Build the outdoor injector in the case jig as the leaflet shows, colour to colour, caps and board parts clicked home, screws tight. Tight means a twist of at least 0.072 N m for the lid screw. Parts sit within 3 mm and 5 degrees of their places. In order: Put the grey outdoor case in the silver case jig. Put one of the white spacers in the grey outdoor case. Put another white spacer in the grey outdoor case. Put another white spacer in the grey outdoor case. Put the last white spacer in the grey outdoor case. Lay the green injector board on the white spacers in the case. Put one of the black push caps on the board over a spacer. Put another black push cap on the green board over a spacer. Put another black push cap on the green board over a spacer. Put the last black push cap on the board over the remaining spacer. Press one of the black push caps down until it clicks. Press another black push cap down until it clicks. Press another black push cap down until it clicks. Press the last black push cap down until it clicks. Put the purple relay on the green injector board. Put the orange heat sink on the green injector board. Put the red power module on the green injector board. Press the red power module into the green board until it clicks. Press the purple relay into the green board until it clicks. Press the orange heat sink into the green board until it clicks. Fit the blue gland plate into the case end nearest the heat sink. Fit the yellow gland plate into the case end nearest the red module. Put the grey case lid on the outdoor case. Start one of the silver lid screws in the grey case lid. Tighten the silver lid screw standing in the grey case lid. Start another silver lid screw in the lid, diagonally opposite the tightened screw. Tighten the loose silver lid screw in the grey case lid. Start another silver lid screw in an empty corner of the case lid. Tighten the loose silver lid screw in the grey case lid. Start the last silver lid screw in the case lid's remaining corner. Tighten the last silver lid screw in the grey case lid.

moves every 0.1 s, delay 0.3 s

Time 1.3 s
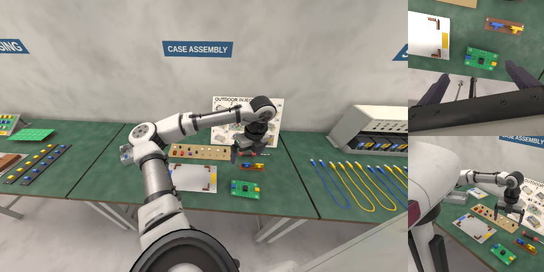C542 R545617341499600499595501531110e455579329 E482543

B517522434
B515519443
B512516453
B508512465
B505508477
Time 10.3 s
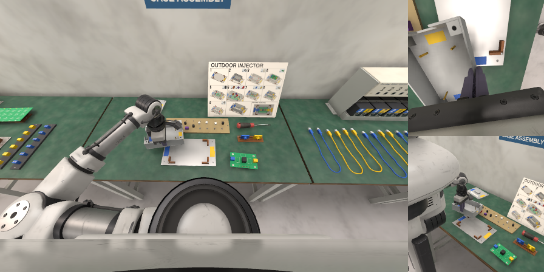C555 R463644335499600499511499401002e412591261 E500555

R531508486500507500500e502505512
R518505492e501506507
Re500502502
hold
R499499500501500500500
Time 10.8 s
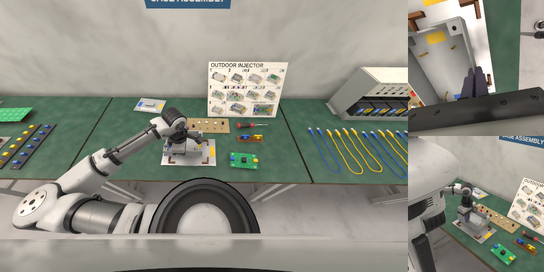C555 R479648327500600499498499400002e413594266 E500555

hold
R501500499
R508503493
R514506487501501499500
R512507489
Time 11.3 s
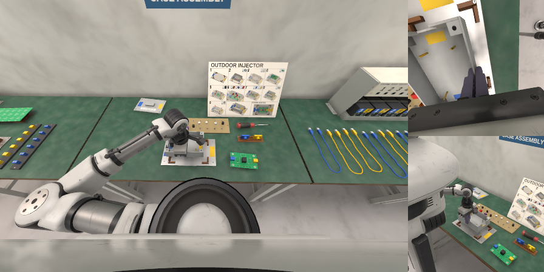C555 R479649327500600499498499400002e413594266 E500555

R505508495
R500509499
R499509500
R500508500
R500506500
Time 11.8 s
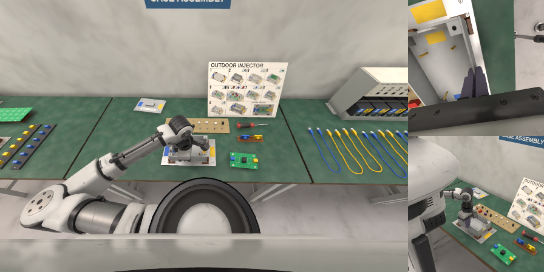C555 R483653323501600499497500400002e413597265 E500555

R500503500
hold
hold
R500504500500500500516
hold
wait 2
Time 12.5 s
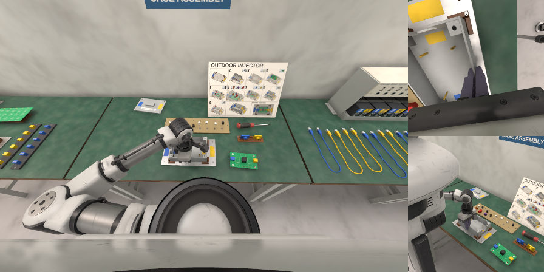C555 R483655323501600500497500400002e413598265 E500555

hold
hold
hold
hold
R500482500
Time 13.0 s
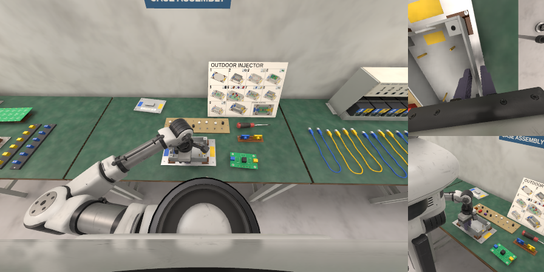C555 R483655323501600500497500400018e413598265 E500555

R501468502500498500500
R503472515500489500500
R505487530499478500503
R508496546499467500500e509501543
R510499554500460499500e515503548
R511499558501457500500e518503549
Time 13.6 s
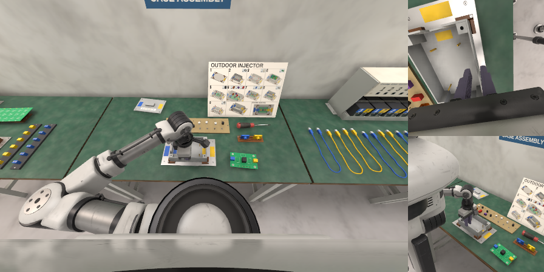C555 R484646327501600500508500400018e414595272 E500555

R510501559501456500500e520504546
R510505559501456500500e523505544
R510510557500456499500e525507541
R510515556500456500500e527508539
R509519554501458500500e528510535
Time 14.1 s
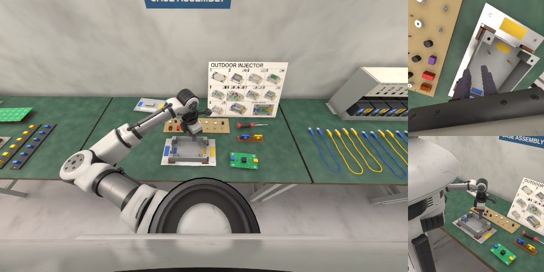C555 R489646358500600500577500436021e424597296 E500555

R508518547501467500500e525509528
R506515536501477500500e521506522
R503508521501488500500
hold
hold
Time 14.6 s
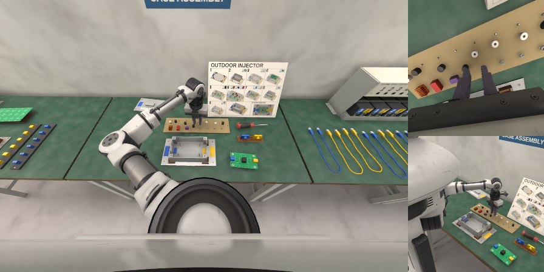C555 R494654383500600500600500494021e437601312 E500555

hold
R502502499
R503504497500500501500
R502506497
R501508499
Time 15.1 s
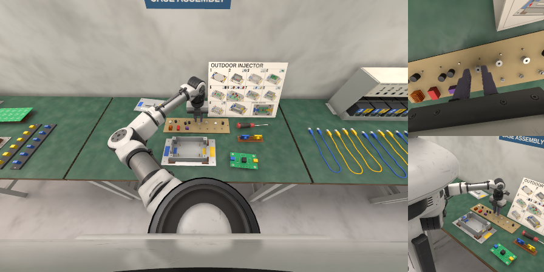C555 R494655384500600500600500498021e438601313 E500555

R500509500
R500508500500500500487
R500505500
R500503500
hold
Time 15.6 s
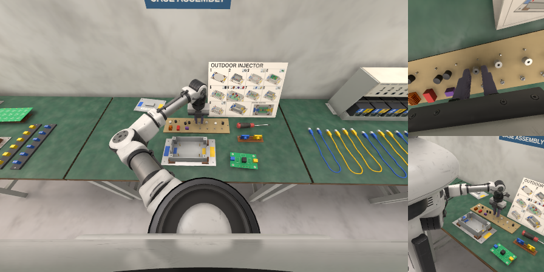C555 R495659384499600500600501498021e438603313 E500555

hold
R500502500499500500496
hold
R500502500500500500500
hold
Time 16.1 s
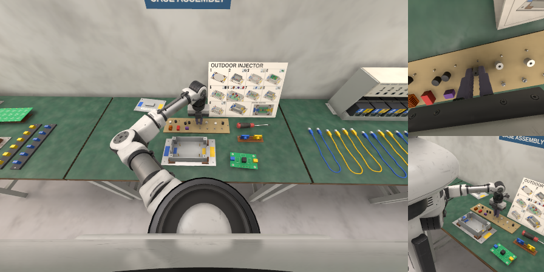C555 R495660384499600500600501498011e439604313 E500555

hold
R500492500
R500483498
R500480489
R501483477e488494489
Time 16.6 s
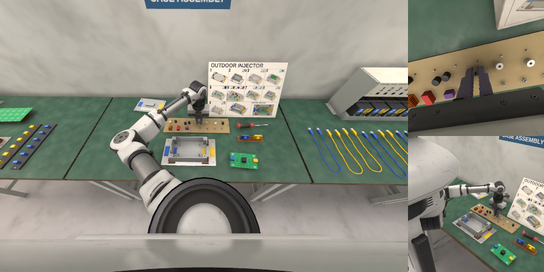C555 R495659384499600500600501498011e438603313 E500555

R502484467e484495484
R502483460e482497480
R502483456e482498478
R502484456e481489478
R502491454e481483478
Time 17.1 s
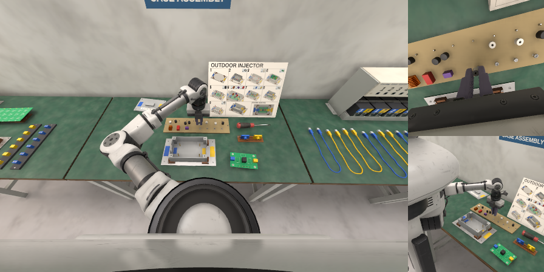C555 R496649371499600501600501498011e432600307 E500555

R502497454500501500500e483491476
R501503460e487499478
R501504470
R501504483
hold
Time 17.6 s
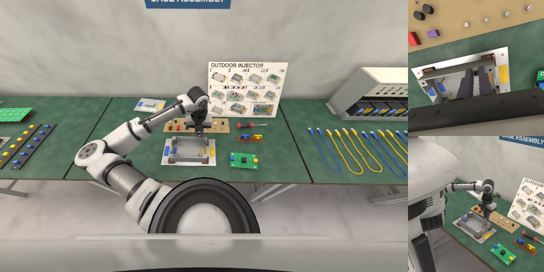C555 R496645347499600501600501497011e423596296 E500555

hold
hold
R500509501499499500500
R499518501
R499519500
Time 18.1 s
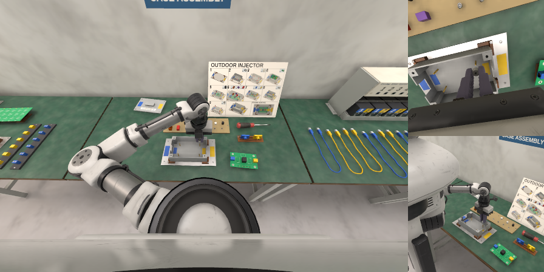C555 R496646345500600501600500497011e422597293 E500555

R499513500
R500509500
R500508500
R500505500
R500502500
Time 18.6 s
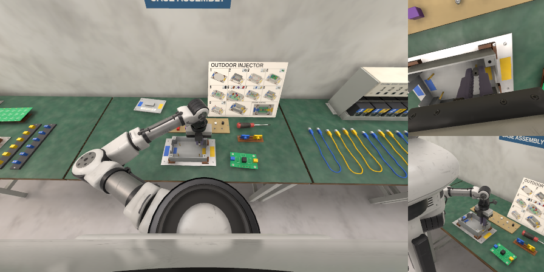C555 R496654345500600500600500498011e423601292 E500555

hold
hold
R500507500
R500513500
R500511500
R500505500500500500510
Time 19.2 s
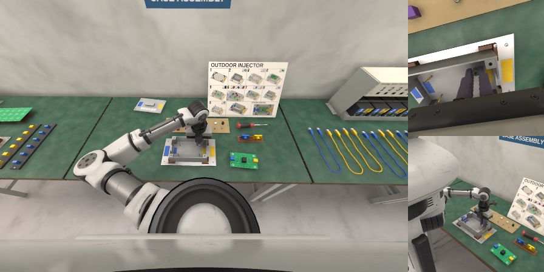C555 R496656345500600500600500498011e423602292 E500555

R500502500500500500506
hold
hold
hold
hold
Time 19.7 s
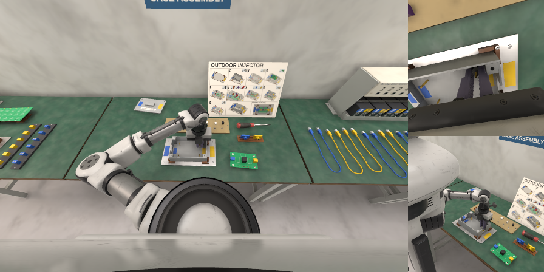C555 R496659345500600500600500498017e423604292 E500555

hold
hold
R500476500e499488504
R500457502e498477508
R503463511
R506484524500500500503
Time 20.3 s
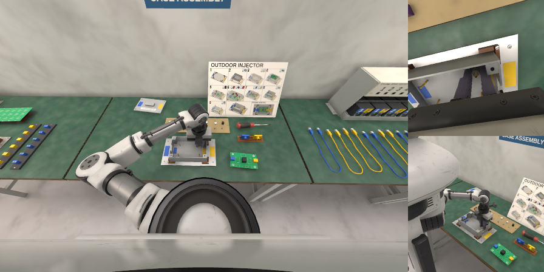C555 R496656345500600500600500498017e423602292 E500555

R509496537
R511500545
R511506546
R511513546e523499530
R511517546e524501528
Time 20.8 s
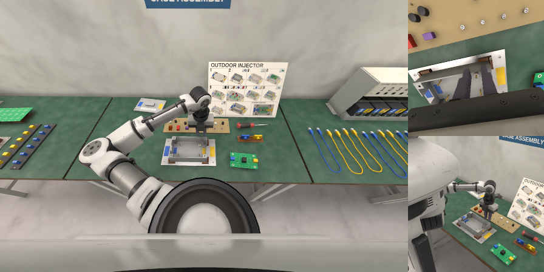C555 R500646358499600500600501498020e428597303 E500555

R511517545e524501526
R509516537
R506514529
R503508516
R501503506
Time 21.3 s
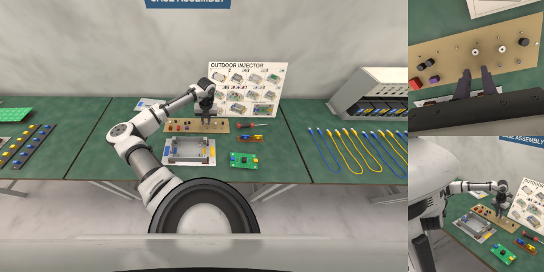C555 R505653380499600500600501498020e441597317 E500555

hold
R500500500500500500500
hold
R500501500
R500505500
R499509500
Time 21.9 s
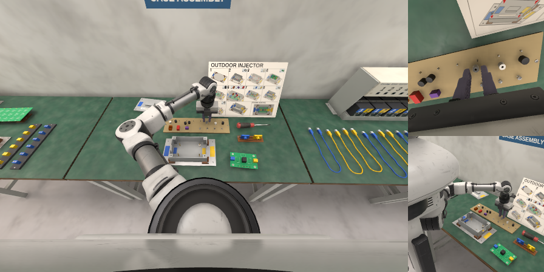C555 R506655385499600500600501498020e443598320 E500555

R499510500
R500508500500500500488
R500505500
R500503500
hold
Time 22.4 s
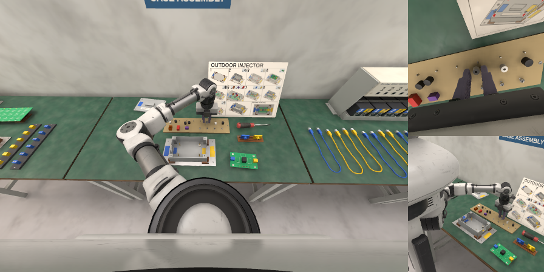C555 R506659385499600500600501498020e444600319 E500555

hold
hold
hold
R500500500500500500496
hold
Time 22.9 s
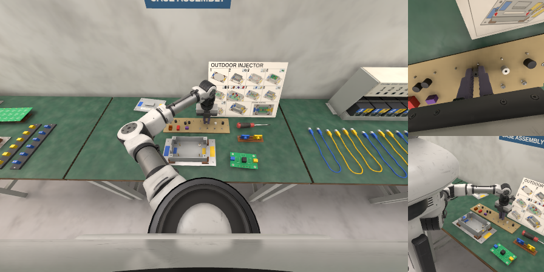C555 R506660385499600500600501498011e444600319 E500555

hold
R500490500
R499481498
R492480491e490489494
R484485481e482493485
R475486472e474495475
R470485467e470496468
R468485465e470495465
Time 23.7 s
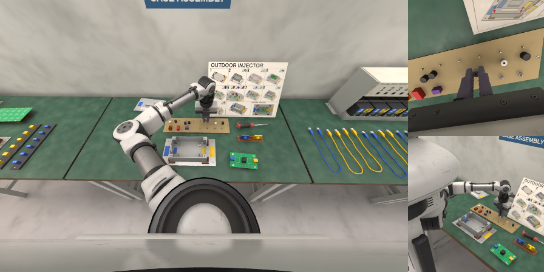C555 R503653381499600500600501498011e440597316 E500555

R468487464e471495462
R467490463
R466493463
R466497462
R468500463
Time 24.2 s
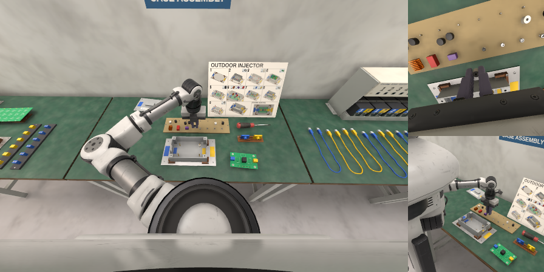C555 R486646363500600500600500498011e424595298 E500555

R473503469e485500459
R479504477
R488504487
R496502495
hold
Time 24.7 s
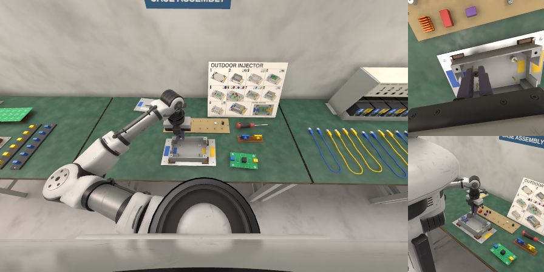C555 R471646347500600500600500498011e415596276 E500555

hold
R499510501
R499519501
R500519501
R500513500
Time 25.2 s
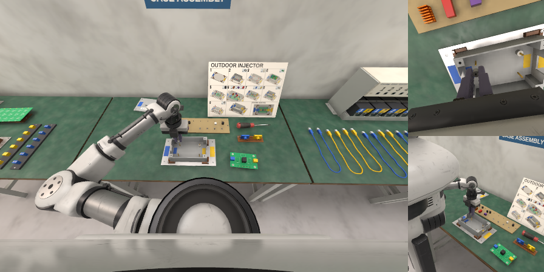C555 R470648346500600500600500498011e415597275 E500555

R500509500
R500508500
R500505500
hold
hold
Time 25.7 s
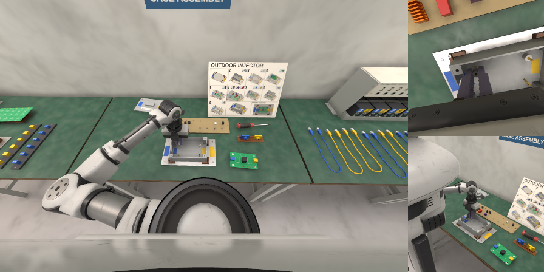C555 R470655346500600500600500498011e416600274 E500555

hold
R500507500
R500513500
R500511500
R500505500500500500510
R500502500500500500507
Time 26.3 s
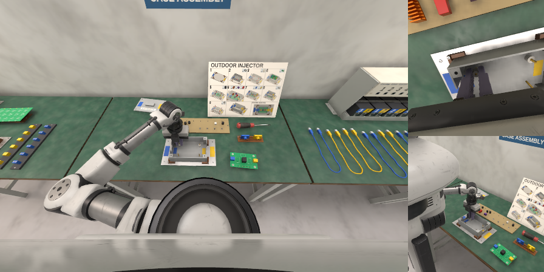C555 R470658345500600499600500498011e416602273 E500555

hold
hold
hold
hold
hold
hold
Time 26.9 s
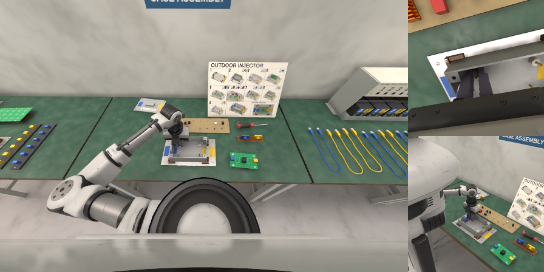C555 R470659346500600500600500498011e416603273 E500555

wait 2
R500476500e497485503
R499455502
R494461512
R489483523500501500503
R483497536
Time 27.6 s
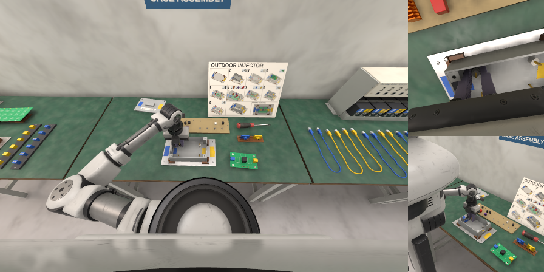C555 R470653346500600500600500498018e415598274 E500555

R480500544
R478505547e509495528
R478511546500499500500e510495528
R478516546
R479517544
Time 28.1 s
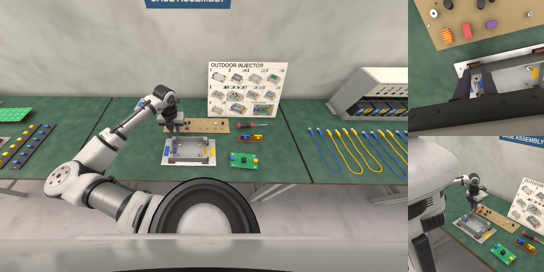C555 R462647364500600499600500497021e418594285 E500555

R483516538
R486513529
R492507517
R497503507
hold
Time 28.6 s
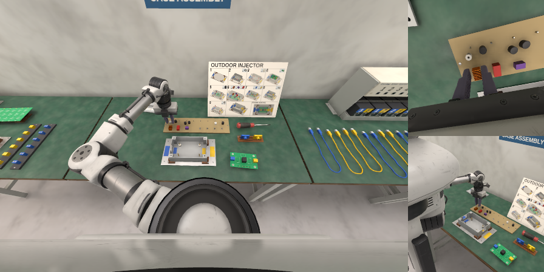C555 R453654383500600499600500498021e425595298 E500555

hold
R501505499
R501510499
R501511500
R500508500500500500487
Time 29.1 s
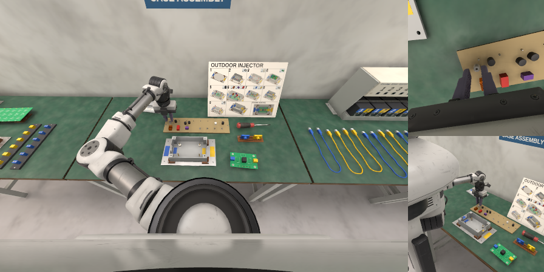C555 R452655386500600499600500498021e426596299 E500555

R500505500
R500504500
hold
hold
hold
